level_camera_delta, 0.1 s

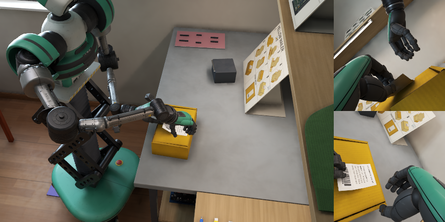R 47 1052 967, 1 100 0, 83 -1 56, 35, tips 15 22 125, 21 72 125, 4 72 126, -12 73 121, -28 75 109. L -18 1094 1064, 87 46 -15, -44 88 18, 0, tips 16 -42 124, 20 -54 125, 4 -53 126, -13 -50 121, -28 -51 109. Base. Camera 2000, -1 70 72, 100 1 0

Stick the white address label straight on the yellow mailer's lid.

R507519551501467498499t500500500i500500500m500500500r500500500l500500500 L500500500t502494498i500506498m500504498r500500500 B500500500
